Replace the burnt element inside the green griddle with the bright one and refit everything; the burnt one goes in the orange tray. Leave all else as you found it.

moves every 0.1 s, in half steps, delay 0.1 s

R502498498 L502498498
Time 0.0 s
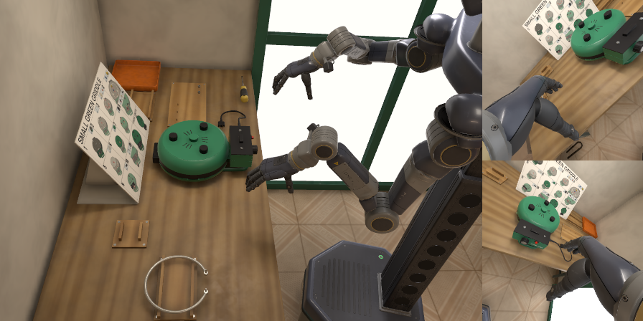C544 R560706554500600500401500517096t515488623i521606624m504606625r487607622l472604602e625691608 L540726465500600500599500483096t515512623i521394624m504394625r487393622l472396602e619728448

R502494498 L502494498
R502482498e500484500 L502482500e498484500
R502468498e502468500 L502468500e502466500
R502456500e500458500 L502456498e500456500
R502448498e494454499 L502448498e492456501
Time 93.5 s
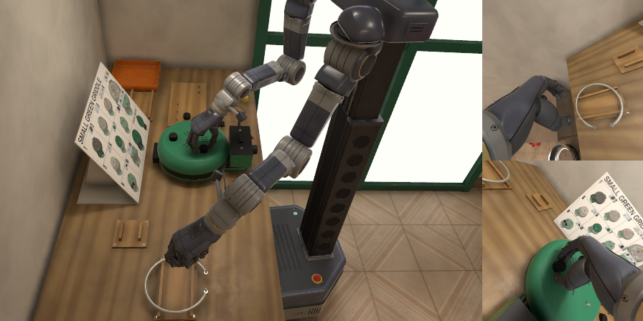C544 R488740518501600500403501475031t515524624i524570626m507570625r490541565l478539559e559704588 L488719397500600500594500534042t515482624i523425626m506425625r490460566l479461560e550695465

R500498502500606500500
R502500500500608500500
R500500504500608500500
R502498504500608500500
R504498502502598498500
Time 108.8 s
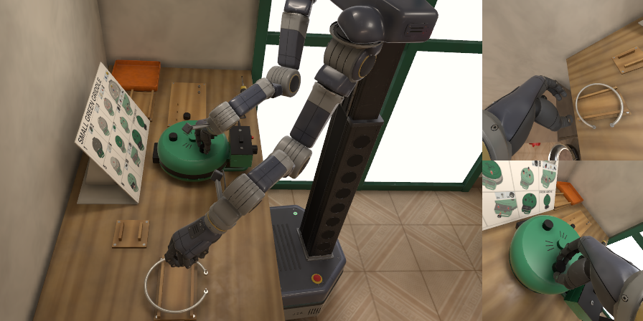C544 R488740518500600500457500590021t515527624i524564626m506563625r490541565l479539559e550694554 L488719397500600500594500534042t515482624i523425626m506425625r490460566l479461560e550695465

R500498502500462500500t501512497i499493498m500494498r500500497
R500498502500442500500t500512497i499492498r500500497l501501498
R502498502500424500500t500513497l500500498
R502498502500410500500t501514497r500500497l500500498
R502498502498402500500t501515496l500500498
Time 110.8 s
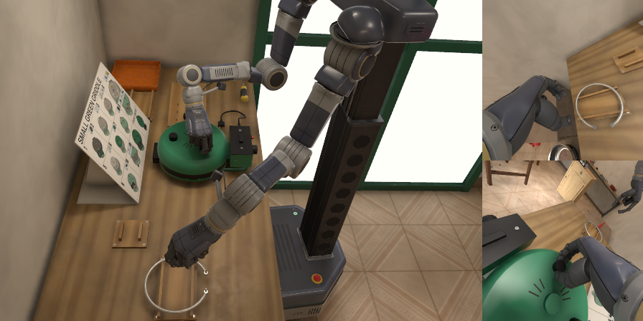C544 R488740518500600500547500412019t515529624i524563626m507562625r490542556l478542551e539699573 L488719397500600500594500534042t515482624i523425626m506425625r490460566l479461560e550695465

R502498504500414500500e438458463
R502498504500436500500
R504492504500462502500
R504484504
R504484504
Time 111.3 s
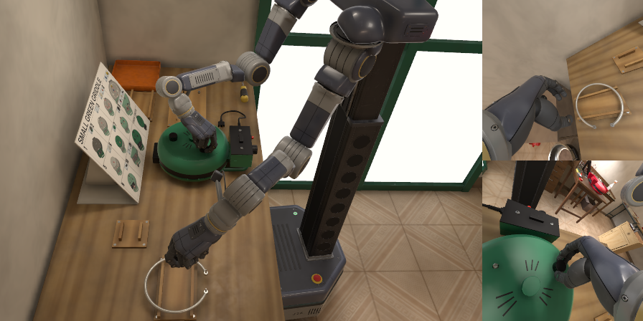C544 R488739518500600500593500464019t515529624i524563626m507563625r490542556l478542551e525691565 L488719397500600501594500534042t515482624i523425626m506425625r490460566l479461560e550695465

hold
hold
hold
hold
hold
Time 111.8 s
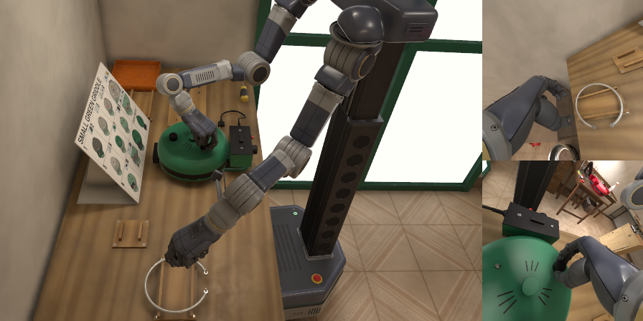C544 R488737518500600500593501464019t515529624i524563626m507562625r490542556l478542551e525691565 L488719397500600501594500534042t515482624i523425626m506425625r490460566l479461560e550695465

hold
R502482504
R499466506500504500500
R496464516500512500500
R495472530500524500500
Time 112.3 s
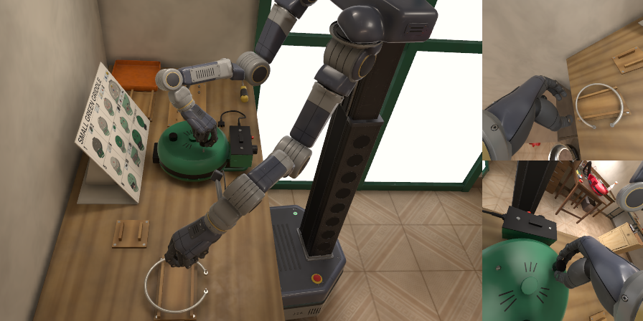C544 R487732520499600500592501460019t515529624i524563626m507562625r490542556l478542551e525691565 L488719397500600500594500534042t515482624i523425626m506425625r490460566l479461560e550695465

R491484547500536500500e514522532
R487496561500548500500e521526541
R482502570500558500500
R481504576500564500500
R481504578500566500500
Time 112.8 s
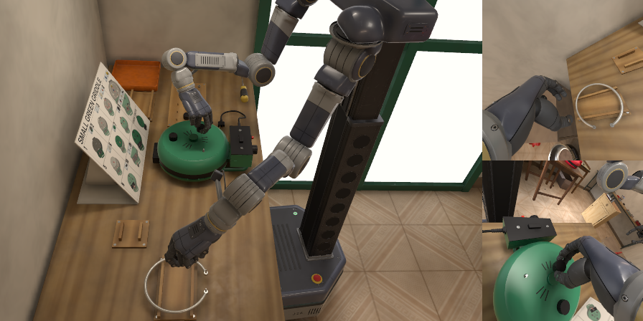C544 R483730536500600500562500422019t515529624i524563626m507562625r490542556l478542551e533698575 L488719397500600500594500534042t515482624i523425626m506425625r490460566l479461560e550695465

R481502580500566500500
R479502580500566500500
R479502580500566500500
R481502580500566500500
R481502580500566500500
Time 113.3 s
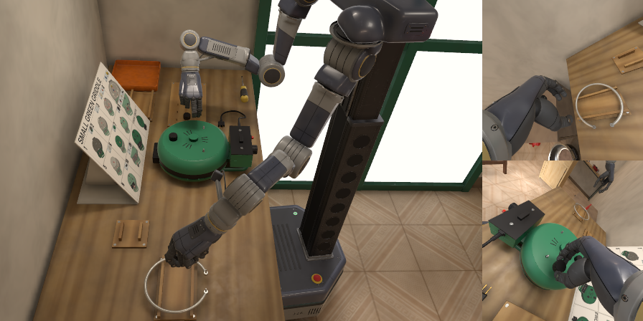C544 R477731558501600500502500400019t515529624i524563626m507562625r490542556l478542551e544703583 L488719397500600501594500534042t515482624i523425626m506425625r490460566l479461560e550695465

R479504578502566502500t503516495m499492497r500501500
R481508576502566502500
R482522572500566500500
R482536566500566500500
R485546563502566500500
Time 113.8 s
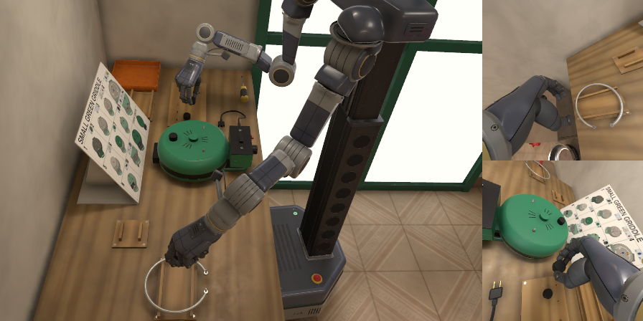C544 R471736579501600500441500419019t516529624i524563626m506562625r490543556l478542551e556704588 L488719397500600500594500534042t515482624i523425626m506425625r490460566l479461560e550695465

R487554559502566500500
R487558557500566502500
R488556555500566502500
R488554551502562500500t500516496m500494498
R489548545502554500500
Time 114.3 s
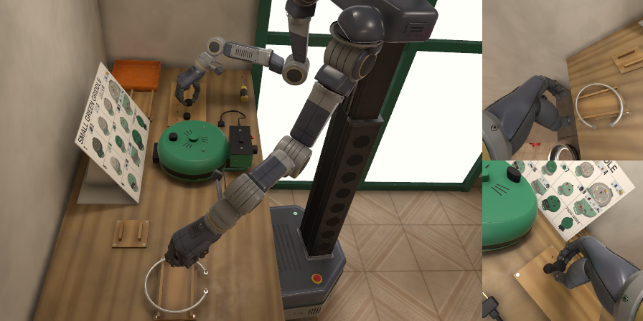C544 R468750593501600500407501464019t516529624i524563626m506562625r490543556l478542551e565704591 L488719397500600500594500534042t515482624i523425626m506425625r490460566l479461560e550695465

R490540533502540502500
R494534521500528502500
R499534512500514500500
R502534504
R502528500
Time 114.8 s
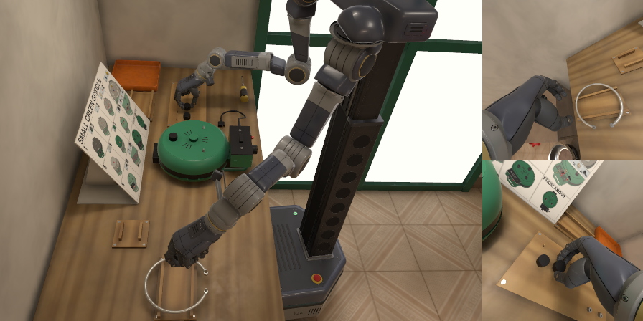C544 R466762600501600500400501492019t515528624i524563626m506562625r490543556l478542551e567704592 L488719397500600500594500534042t515482624i523425626m506425625r490460566l479461560e550695465

R502522500
R502512500500502500500
hold
hold
hold
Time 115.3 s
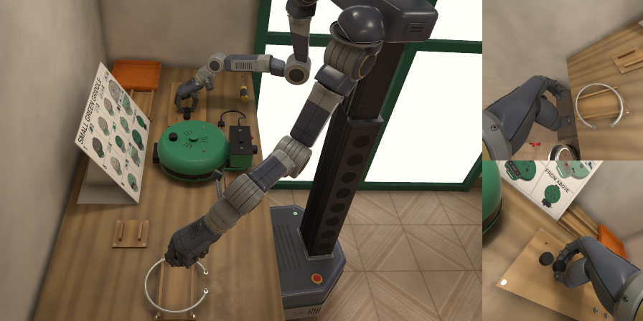C544 R466765600501600500400501493019t515528624i524563626m506562625r490543556l478542551e567704592 L488719397500600500594500534042t515482624i523425626m506425625r490460566l479461560e550695465

hold
hold
R502500500
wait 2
R502500500500498500500t501508498i500495499m500497499
Rt500499500i500499500m500499500
Rt500499500i500502500m500501500
Rt500498500i499503500m500503500
Rt500497500i500504500m500504500
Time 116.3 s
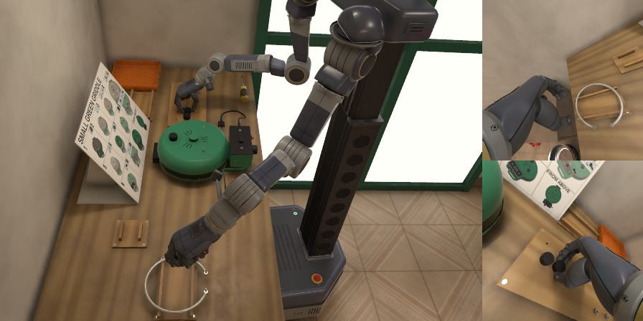C544 R466765600501600500400501492022t515526625i524564626m506562625r490543556l478542551e567704592 L488719397500600500594500534042t515482624i523425626m506425625r490460566l479461560e550695465

Rt500494500i500507500m500508500r500499502l500499501
Rt500497500i500505500r500500504l500500503
R500496502r500499504l500499504
R500482500500502500500r500497504l501497504
R502464498500504500500r500498504l501498505
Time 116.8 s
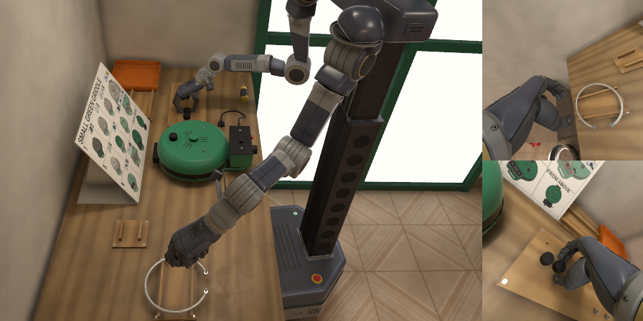C544 R466765600501600500400501492034t515522625i524571626m506571625r490542560l478541554e567704592 L488719397500600500594500534042t515482624i523425626m506425625r490460566l479461560e550695465

R501452488500510500500r500499505
R501446476500518500500
R501444460500530500500l500500502
R498442445500540500500
R497438437500546500500
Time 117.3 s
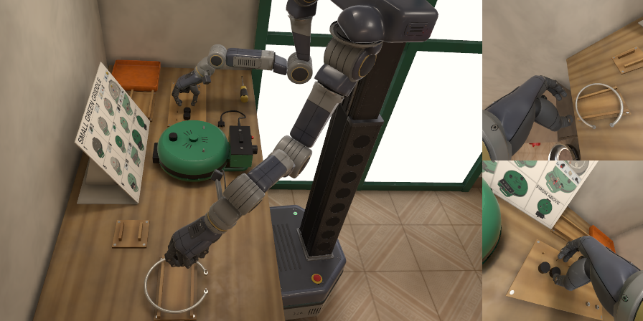C544 R465752594501600500400501507035t515522625i523571626m506571625r490540565l478539559e569704594 L488719397500600500594500534042t515482624i523425626m506425625r490460566l479461560e550695465

R496434433500550500500
R496434433500552500500
R496438429500554500500
R497454421498554500500
R496472413498554500500e429488432
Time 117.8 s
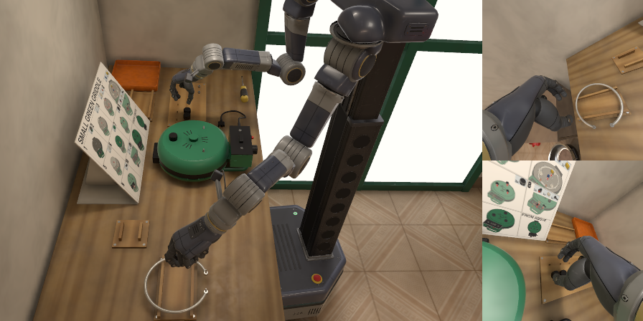C544 R464733573500600500418500557035t515522625i523571626m506572625r490540566l478539560e554704587 L488719397500600500594500534042t515482624i523425626m506425625r490460566l479461560e550695465

R494488409500552498500
R497496405500552498500
R497498405500552500500
R495498407498550500500
R496498415498546500500
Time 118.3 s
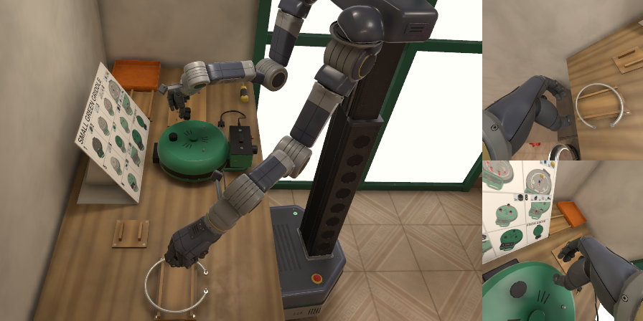C544 R462731549500600500451500587035t515522625i523571626m506572625r490540566l478539560e539698569 L488719397500600500594500534042t515482624i523425626m506425625r490460566l479461560e550695465

R497498425500542500500
R500498446500530500500
R502498466498520500500
R502500486498510500500
hold
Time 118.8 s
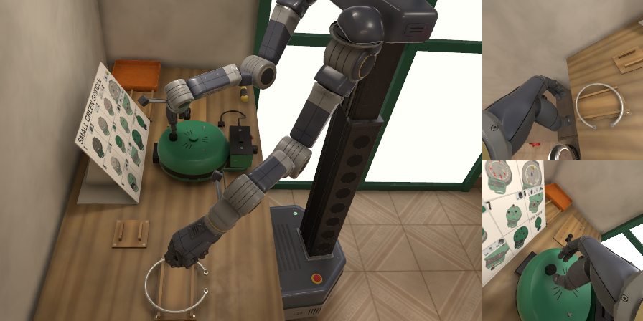C544 R461730530500600500484500599035t515522625i523571626m506572625r490540566l478539560e528684551 L488719397500600500594500534042t515482624i523425626m506425625r490460566l479461560e550695465

hold
hold
hold
R501512506
R501524508500502500500
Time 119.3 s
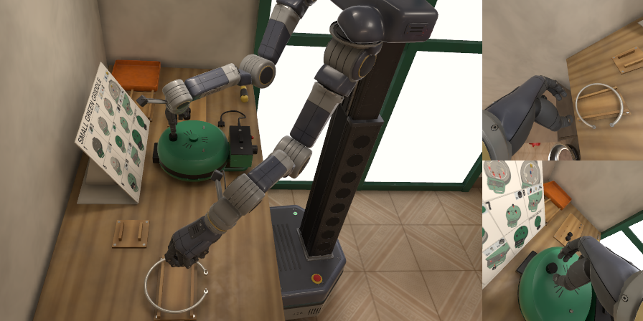C544 R461731530500600500484500599035t515522625i523571626m506572625r490540566l478539560e528684551 L488719397500600500594500534042t515482624i523425626m506425625r490460566l479461560e550695465

R501534510
R501538508
R504534504
R504522502
R502510502
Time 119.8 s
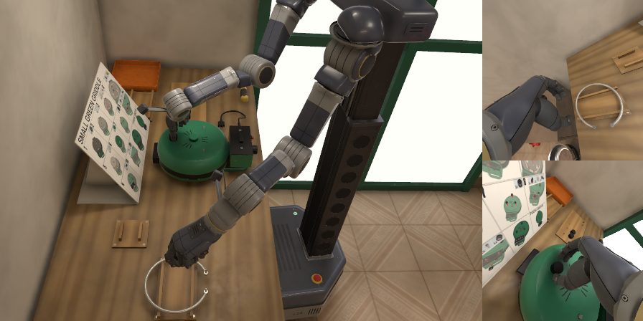C544 R461739531500600500485500599035t515522625i523571626m506572625r490540566l478539560e528685552 L488719397500600500594500534042t515482624i523425626m506425625r490460566l479461560e550695465

hold
hold
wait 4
R502498504
hold
hold
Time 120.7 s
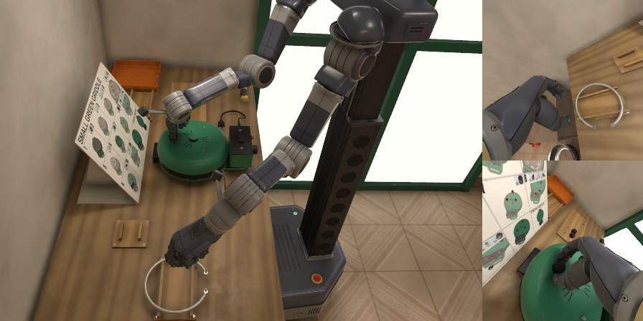C544 R461741531500600500485500599035t515522625i523571626m506572625r490540566l478539560e528685552 L488719397500600500594500534042t515482624i523425626m506425625r490460566l479461560e550695465

hold
Rt500506500i500493500m500495500
hold
Rt500506500i500493500m500495500
R502498502500498500500t500500499i500493500m500495500
Ri500493500m500495500
Ri500498499m500495500
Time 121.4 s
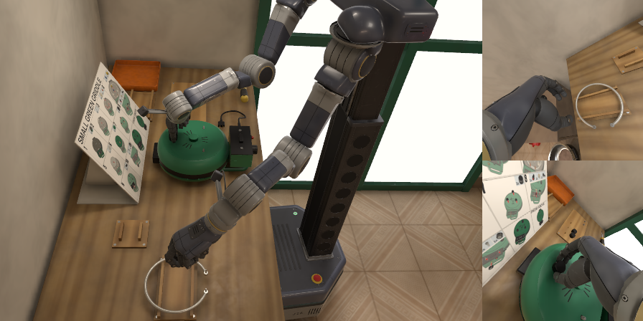C544 R461741531500600500484500599024t515525625i524563626m506564625r490540566l478539560e528685552 L488719397500600501594500534042t515482624i523425626m506425625r490460566l479461560e550695465

Rm500495500
R502498500500498502500m500494500
Rt501506500i499495499m500498499
R502498502498498500500t501516497i499489497m500494496r500500498l501500498
R502498502498494500500t502524493i498485496m499489494r500500497
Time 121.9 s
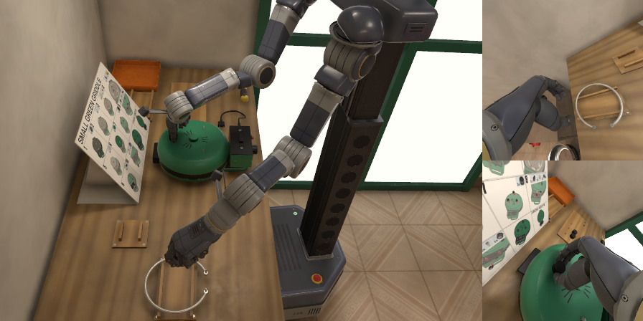C544 R461741532500600500483500599022t515525624i524562626m506561626r490540566l478539560e528686553 L488719397500600500594500534042t515482624i523425626m506425625r490460566l479461560e550695465

R502498502500488500500t503527490i497484494m499486493l501500497
R502498502500470500500t503528490i497483494m499485493r500500497l501500497
R502498502500452500500r500500497
R502496502500448500500m500487494r500500497l500500498
R502496500500458500500t502521494i497487496m500490496r500500497l500500498
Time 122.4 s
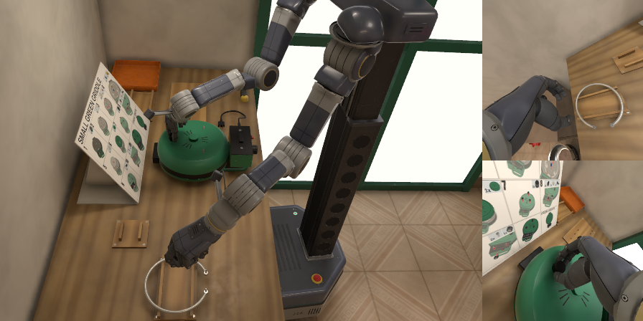C544 R461741532500600500457500590018t515527624i525560626m506559625r491540561l479539556e534692559 L488719397500600501594500534042t515482624i523425626m506425625r490460566l479461560e550695465

R502498500500476500500t502520494l500500498
Rt502523493i496486495m499489495r499501497l500501498
Rt502525492i496484494m499487494l500501498
Rt503528490i496482493m499486493
Rr500501499l500501499
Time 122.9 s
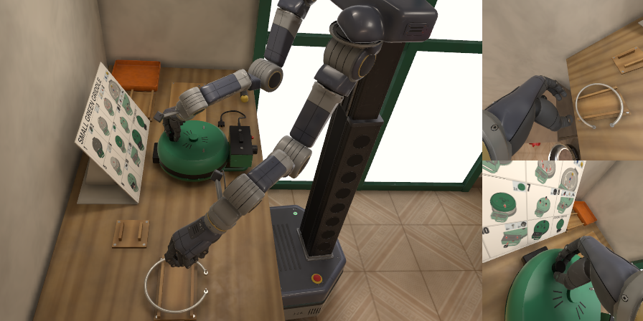C544 R461741532500600500443500582019t515527624i525560626m507560626r490541557l479540552e536694561 L488719397500600500594500534042t515482624i523425626m506425625r490460566l479461560e550695465

hold
Rr500502499l500501499
hold
hold
R504498500498464500500
R502498500498426500500
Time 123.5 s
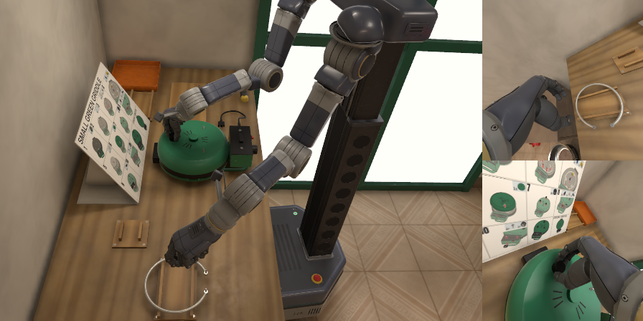C544 R461741532500600500440500580018t515527624i525560626m507560626r490543556l478541551e536694561 L488719397500600500594500534042t515482624i523425626m506425625r490460566l479461560e550695465

R504498502498406500500
R504498502500396500500
R506498501500392500500
R506498501500394500500
R506498503498398500500e506508549
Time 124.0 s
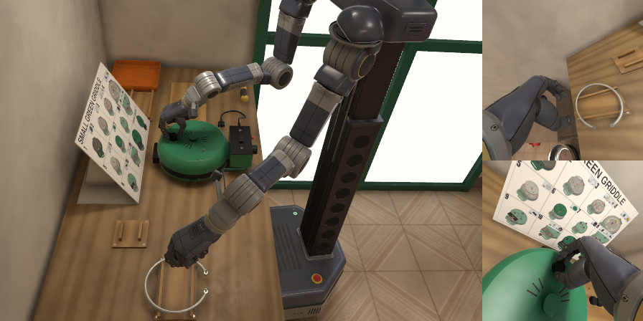C544 R461741531501600501400501499018t515527624i526561626m507560626r490543556l478541551e547702580 L488719397500600501594500534042t515482624i523425626m506425625r490460566l479461560e550695465

R508498503498402500500e485502547
R508498503498404500500e465496538
R508498503500402498500e446490536
R507498505500398498500t505527490m498485492e429482526
R507498507500394498500
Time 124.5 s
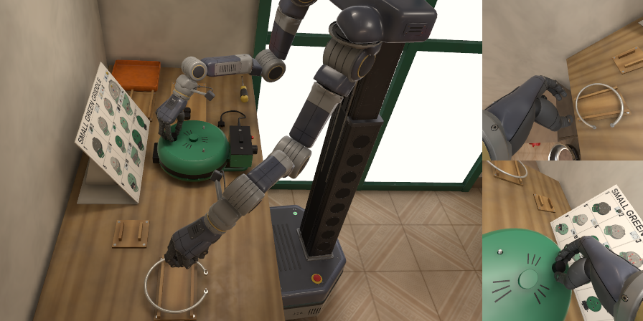C544 R461741531500600501443501418018t514528624i526561626m507561626r490543556l478541551e542703591 L488719397500600500594500534042t515482624i523425626m506425625r490460566l479461560e550695465

R507498507500390498500
R505498509500390498500
R505498509500390498500
R505498509500390496500
R503498508500400496500t506527490i495481492
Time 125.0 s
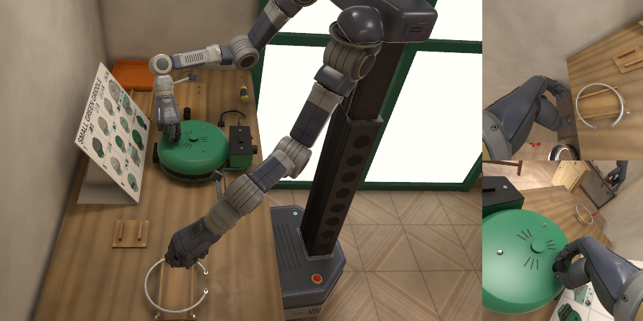C544 R461741531499600500542501409018t514528624i525561626m505560625r490543556l478541551e517691591 L488719397500600500594500534042t515482624i523425626m506425625r490460566l479461560e550695465

R503496510500422498500
R503496510500450500500
R503496510502478500500
hold
R501496510
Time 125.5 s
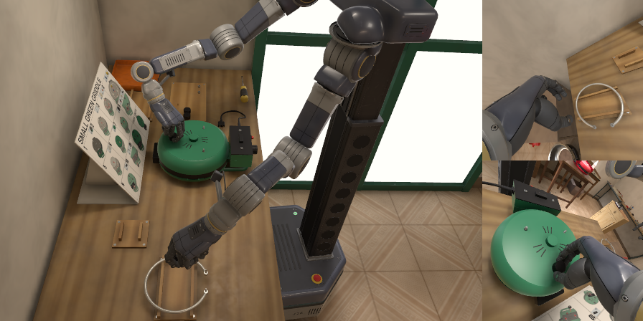C544 R461741531499600500582501442018t516527624i523561626m505559625r490543556l478541551e502677581 L488719397500600501594500534042t515482624i523425626m506425625r490460566l479461560e550695465

hold
Rt503527490m501487493
Rt501515496i499489497m501492497
R501496510500504498500t500501500i500499500m500499500
R501496510500510498500t500499500i500501500m499501500
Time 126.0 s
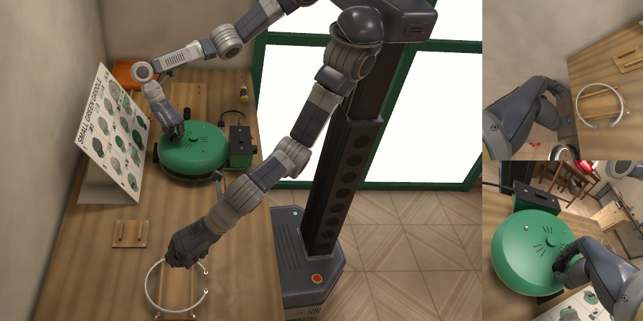C544 R461741531500600500581500442020t515526624i524562627m506561626r490543556l478541551e502677581 L488719397500600501594500534042t515482624i523425626m506425625r490460566l479461560e550695465

R501498510502520500500t501498500i499502500m499502499
R501498508502538500500t501497500i499503500m499502499
R503500506500562500500t501494500i499508499m500507499r500499502l500499501
R504500504500582500500t500497500i500508498m501507499r500499504l500499503
R502498504500598500500t499500500i500504499
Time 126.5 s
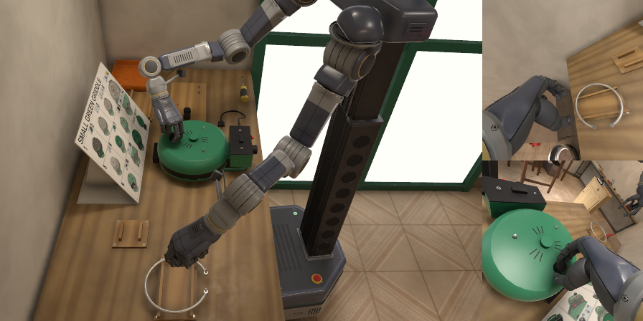C544 R461741532500600501546501411033t516521624i523570626m505569625r490542558l478541552e512688590 L488719397500600500594500533042t515482624i523425626m506425625r490460566l479461560e550695465

R502498502500604500500t499502500m501501500r500499506l501499505
R502498502500606500500i500499500
R502498500500608500500r500499505l500500503
R502498500500606500500i501499500r500500502l500500502
R502498500500604502500r500500502
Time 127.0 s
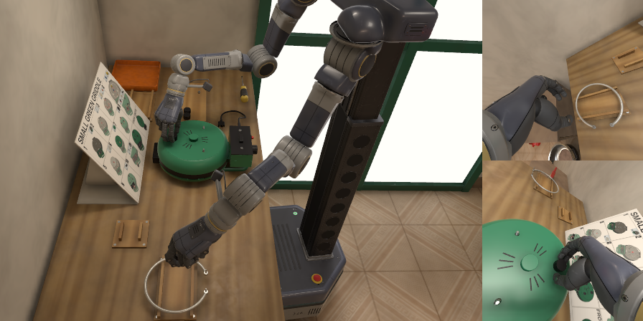C544 R461741532501600501449501414032t515523624i523570625m506570625r490541565l478540558e538702592 L488719397500600501594500534042t515482624i523425626m506425625r490460566l479461560e550695465

R502498498500600502500l501500501e558514472
R502498500500598500500l501500501e541508460
R502500500500598500500e521502460
R500500500502598500500e501496456
R502500498502600500500
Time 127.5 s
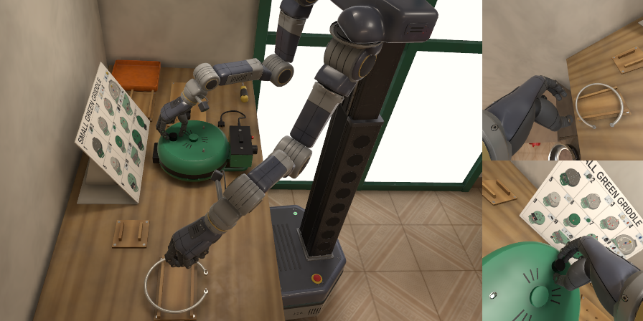C544 R461740532501600500402501483032t515523624i524570625m506570625r490541566l479539559e548704586 L488719397500600500594500534042t515482624i523425626m506425625r490460566l479461560e550695465

R502500498502604500500
R502498500502608500500
R502498498500608498500
R502498498500608498500
R504498500502604498500
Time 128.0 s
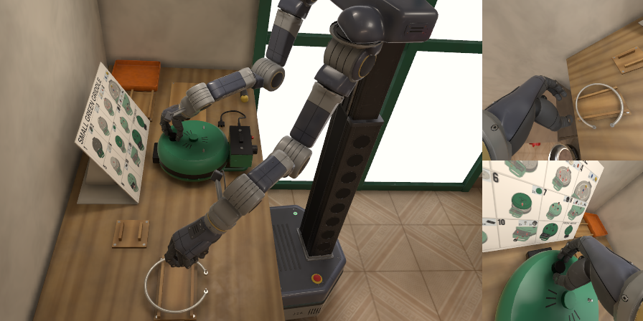C544 R461741532500600499441501581032t515523624i524570625m506570625r490541566l479539559e535695564 L488719397500600500594500534042t515482624i523425626m506425625r490460566l479461560e550695465

R504496500502584500500t500501500
R504496500500560500500
R504496502500532498500
hold
hold
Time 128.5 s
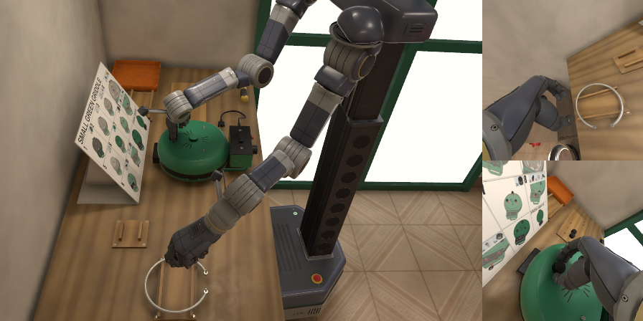C544 R461740532500600500485500599031t515524624i524570625m506570625r490541566l479539559e527685554 L488719397500600500594500534042t515482624i523425626m506425625r490460566l479461560e550695465

hold
Rt500504500i500496500m500496500
R502500502t500505500i500495500m500495500
Rt500499500i500495500m500495500
R502500502500498502500t500499500i500495500m500495500
Ri500495500m500495500
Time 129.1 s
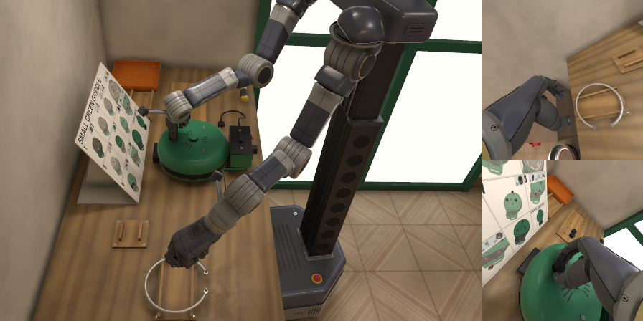C544 R461740531500600500485500599025t515524625i524565625m506565625r490541566l479539559e527686554 L488719397500600501594500534042t515482624i523425626m506425625r490460566l479461560e550695465

R502498504500496500500i500495500m500495500
R502498502498492500500i499500500m500495500
R502498500498490500500t500508499i499497499m500498499
R502498500500478500500t501515497i499494498m500496498r500500497l500500498
R502498502500462500500i499493498m500496497
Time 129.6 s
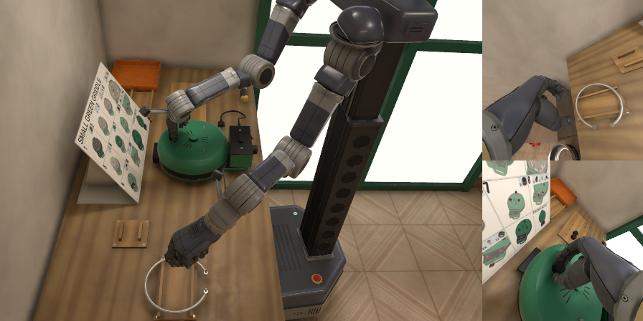C544 R461740532500600499477501597022t515525625i524562626m506561626r490541566l479539559e529688556 L488719397500600500594500534042t515482624i523425626m506425625r490460566l479461560e550695465

R502498502500442500500t500512497m500495497r500500497l501500497
R502498502500424500500r500500497
R502498502500410500500t500511497r500500497l501500498
R502498502500402500500r500500497l500500498
R504498502498398500500t500513496i499492497m500494497r500500497l500500498
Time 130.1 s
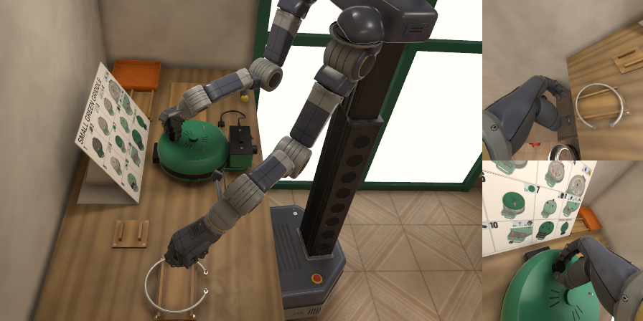C544 R461741531501600500421501561020t515527624i524563626m506561625r490540561l479540555e540700572 L488719397500600501594500534042t515482624i523425626m506425625r490460566l479461560e550695465

R504498502498396500500t500514496i498490497m500493497l500500498
R504498502500398502500t500515496m500492497r500501497l500501498
R504498502500400502500i498488496l500501498e519508544
R504498500500402500500e495502540
R504498500498404500500m499491496r499501499l500501499e476498535
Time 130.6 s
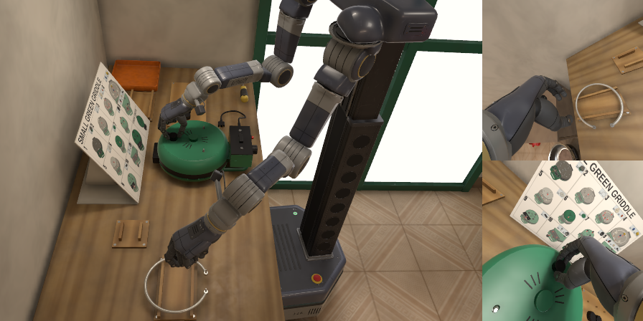C544 R461740531500600501405500469020t515528624i524564626m506562626r491541557l479541552e547703587 L488719397500600501594500534042t515482624i523425626m506425625r490460566l479461560e550695465

R504498502498404498500e456494533
R504498504500402498500
R504498504500398498500t502514496r500501499
R506498505498396498500
R505498507498396498500
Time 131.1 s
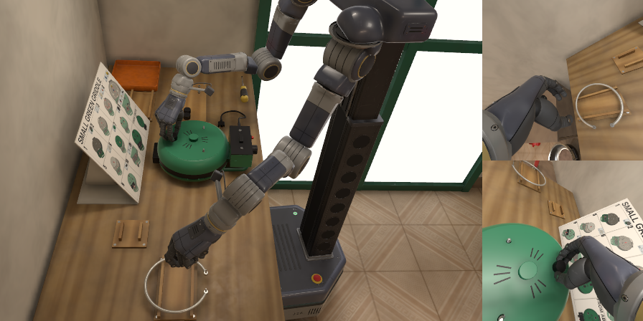C544 R461740531499600501461501408020t514528624i524563625m506562625r490542556l478541551e536701592 L488719397500600500594500534042t515482624i523425626m506425625r490460566l479461560e550695465

R503498506500396498500
R503498506500394498500
R505496507500394496500
R503496506500410496500e412420460
R503496506500432498500
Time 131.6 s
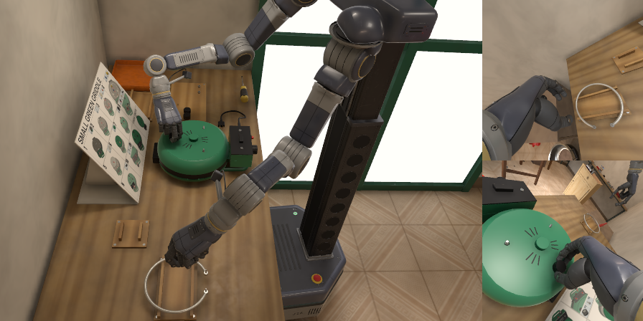C544 R461741531499600500556501417019t514527624i524562625m506561625r490543556l478541551e510686587 L488719397500600500594500534042t515482624i523425626m506425625r490460566l479461560e550695465

R503494508500458500500t503516496i498491497
R503494508502482498500
R501496508502496498500
hold
Rt503515496m500493497
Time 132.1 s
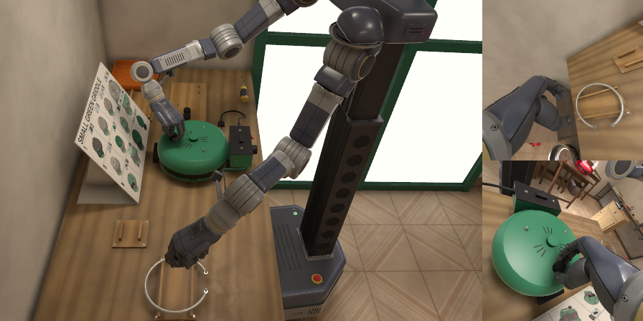C544 R461741531500600500582500442019t514527624i524562625m505561625r490543556l478541551e502677581 L488719397500600501594500534042t515482624i523425626m506425625r490460566l479461560e550695465

Rt501507499i499496499m500496499
R501496506500504500500t500499500i500501500m500500499
R501496506500512500500t500498500i500501500m500501500
R503496506500522498500t500497500i500502500m500502500
R503498506502542498500t500496500i500503500m500503500
R502498504502566500500i500503500m500503500
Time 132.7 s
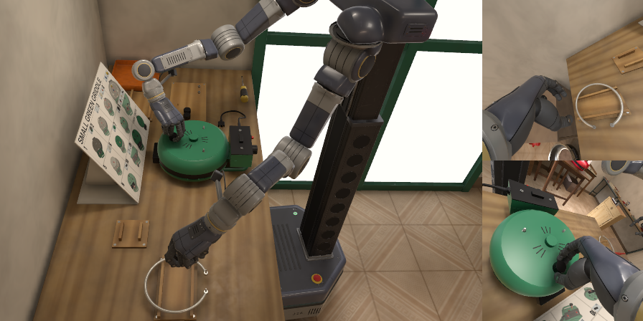C544 R461740531500600500576500436024t514525624i524564626m505564626r490543556l478541551e503679584 L488719397500600500594500534042t515482624i523425626m506425625r490460566l479461560e550695465

R502498502500586500500t500499500m500502499
R502498502500600500500m500501499
R502500502500606502500i500501500
R502498502500606502500
R502498502500606500500m500499500
